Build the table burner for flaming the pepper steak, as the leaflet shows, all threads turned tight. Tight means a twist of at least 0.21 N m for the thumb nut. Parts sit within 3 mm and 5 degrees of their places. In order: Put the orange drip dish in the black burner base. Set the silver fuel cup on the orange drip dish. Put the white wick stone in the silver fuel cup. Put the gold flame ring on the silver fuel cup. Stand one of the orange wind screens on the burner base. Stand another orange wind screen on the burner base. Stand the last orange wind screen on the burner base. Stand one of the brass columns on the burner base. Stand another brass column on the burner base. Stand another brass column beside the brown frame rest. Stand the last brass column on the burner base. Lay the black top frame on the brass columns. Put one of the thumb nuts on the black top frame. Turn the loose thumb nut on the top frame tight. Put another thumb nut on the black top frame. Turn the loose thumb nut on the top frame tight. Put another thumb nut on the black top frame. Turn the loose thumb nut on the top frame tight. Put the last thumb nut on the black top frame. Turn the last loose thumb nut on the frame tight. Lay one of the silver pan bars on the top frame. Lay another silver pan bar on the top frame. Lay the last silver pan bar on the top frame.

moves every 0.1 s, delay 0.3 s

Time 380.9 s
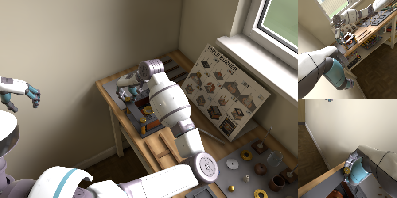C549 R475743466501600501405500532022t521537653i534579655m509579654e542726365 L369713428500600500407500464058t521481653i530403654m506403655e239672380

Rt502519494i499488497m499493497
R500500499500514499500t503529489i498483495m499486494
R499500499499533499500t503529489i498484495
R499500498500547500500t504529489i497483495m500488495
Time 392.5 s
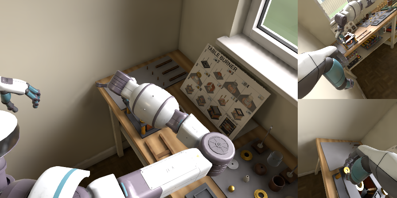C549 R475743465500600500529500596015t512542651i534579654m508574653e553698363 L369713428500600500407500464058t521481653i530403654m506403655e239672380

R498497500t505493501i500506500m500507501
R499488500t508492501m501508501
R503478499500501500500t509497501i500498500m501503501
R521479493501502500500t505499501m501499501
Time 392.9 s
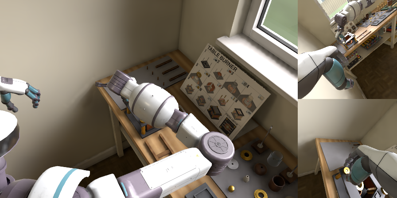C549 R474743465500600500529500596020t513539651i534582654m508577653e553698363 L369713428500600500407500464058t521481653i530403654m506403655e239672380

R540488486501504501500m500497500e519488466
R554497481501505502500t500503500i499500500m500499500e523489453
R558499480502506502500t501511498i499496499m499496498e522489448
R558502480502506501500t500502500i500498500m500499500e520490447
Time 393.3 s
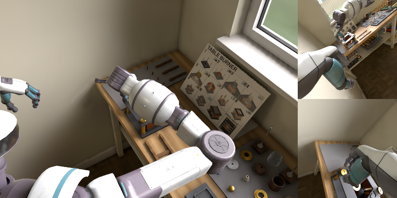C549 R479736464500600501531499595027t522534653i534582654m509581655e556694357 L369713428500600500407500464058t521481653i530403654m506403655e239673380

R556502481502506501500t500503500i500498500m500498500e517489448
R555503481501505501500t500507498i500496499m500495499
R556500481501505501500t500498500i500501500m500501500
R557503480501506502500i500501501m500502501
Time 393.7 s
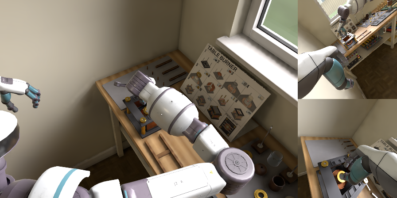C549 R501736456498600503539498592019t522539652i533579654m509578654e564690337 L370713428500600500407500464058t521481653i530403654m506403655e239673380

R557502480502506502500t499494502
R557502480502506501500
R556502480502505501500
R556502480502505501500
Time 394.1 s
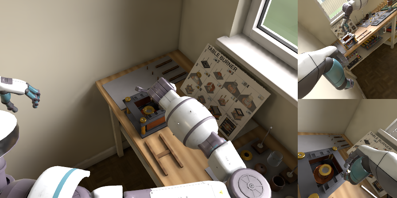C549 R523737448496600505546497589020t522538652i533579655m509578654e568685317 L369713428500600500407500464058t521481653i530403654m506403655e239673380

R556502481502506501500
R556503481502506501500
R555505481502506501500
R552515482501505501500
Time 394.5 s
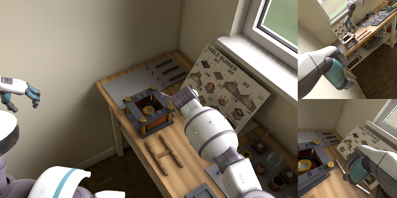C549 R546738440495600508552496585022t521537653i533579655m509579655e569680301 L369713428500600500407500464058t521481653i530403654m506403655e239672380

R545527484501504501500
R530542490501503501500
R516549495
R505545499
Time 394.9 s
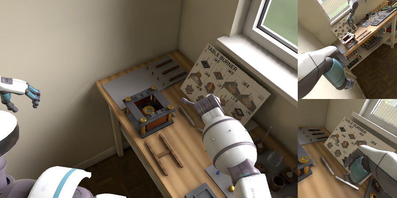C549 R567741433494599510558495581022t521537653i533579655m509579655e568676291 L369713428500600500407500464058t521481653i530403654m506403655e239672380

R501533499
R500516500
hold
hold
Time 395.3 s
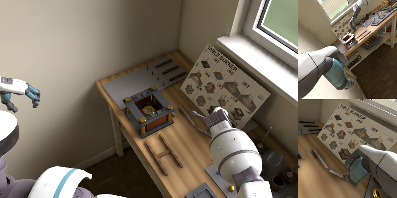C549 R574759431493599511560495580022t521537653i533579655m509579655e568677292 L369713428500600500407500464058t521481653i530403654m506403655e239672380

R499500500
hold
hold
hold
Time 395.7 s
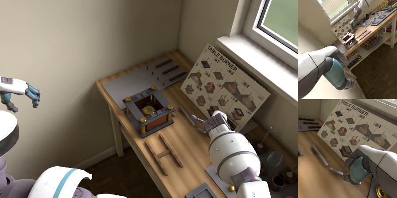C549 R574761431494599511560495580022t521537653i533579655m509579655e568677293 L369713428500600500407500464058t521481653i530403654m506403655e239672380

R500507500500501500500
R500515500
R500522500
R500521500
R500517500
